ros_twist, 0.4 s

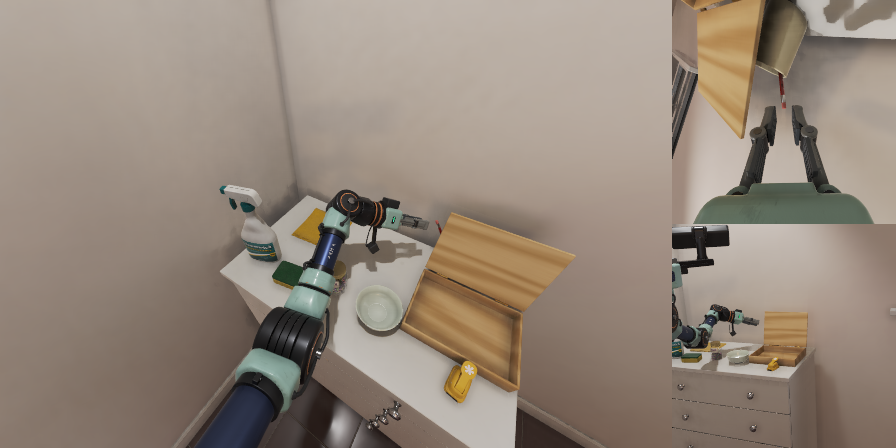R 649 353 153, 88 -31 -36, 13 88 -45, 20. Base. Camera 238 72 598, 33 62 -71, 89 -47 0

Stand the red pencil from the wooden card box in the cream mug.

twist: {linear: {x: -0.009, y: 0.005, z: 0.003}, angular: {x: 0.00, y: 0.00, z: 0.00}}
gripper: {position: 0.020}
cmd_vel: {linear: {x: 0.000, y: 0.000}, angular: {z: 0.000}}
